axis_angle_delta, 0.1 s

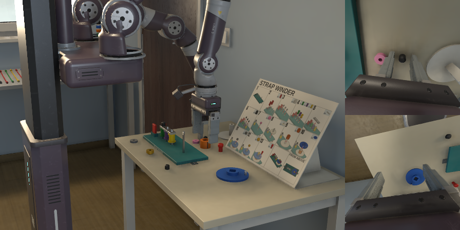R 295 -258 171, 0 0 -100, 0 100 0, 94. L 522 146 6, -1 0 -100, 100 0 -1, 39. Base. Camera -362 -1446 629, 40 87 -28, 91 -42 0

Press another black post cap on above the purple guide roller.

right position: 0.0 0.0 0.0
left position: 0.0 0.0 -0.3; rotation: 0.42 0.91 0.01 0.1; gripper: 0.0
base: 0.0 0.0 0.0
